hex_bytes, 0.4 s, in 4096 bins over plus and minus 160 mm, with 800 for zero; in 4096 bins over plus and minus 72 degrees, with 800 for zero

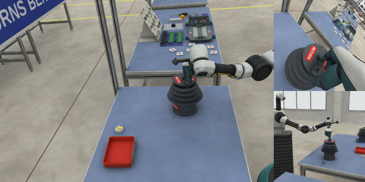R 180 698 1091, 0 100 0, -17 0 99, 23, tips 15 20 125, 15 73 126, 7 44 74, -10 40 66, -21 39 60. Base. Camera 923, -7 56 83, 99 12 0

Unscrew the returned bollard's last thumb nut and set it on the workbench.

7FB8047FE800800800DD2802858800801791800800800800800800800800800800800800800
